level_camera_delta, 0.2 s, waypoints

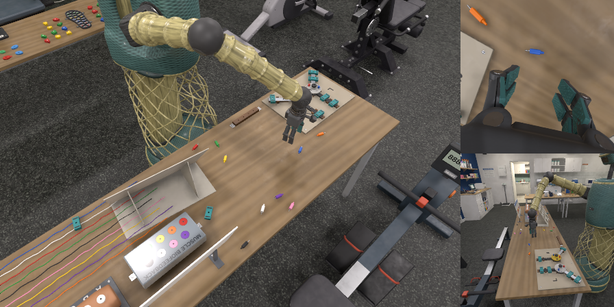R 296 1121 981, 1 100 0, -57 1 -82, 74. Base. Camera 1232, 0 79 61, 100 0 0

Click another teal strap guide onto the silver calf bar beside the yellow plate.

R379500371500483501500 B500500500
